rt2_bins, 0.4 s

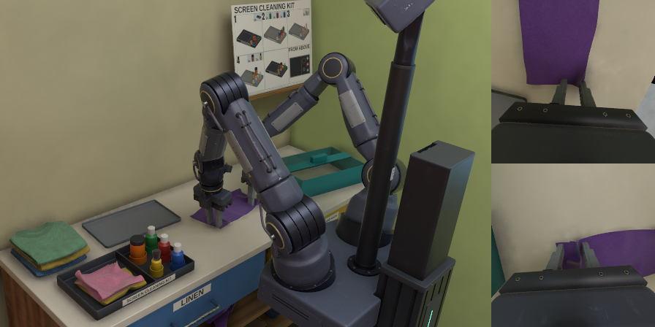R 455 -112 20, 0 0 -100, -7 100 0, 36. L 439 90 20, 3 -17 -98, -99 -14 0, 24. Base. Camera -549 1070 854, 61 -68 -41, -72 -69 7

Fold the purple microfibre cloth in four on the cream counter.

0 129 124 137 128 128 128 172 125 128 135 128 128 128 200 128 128 128
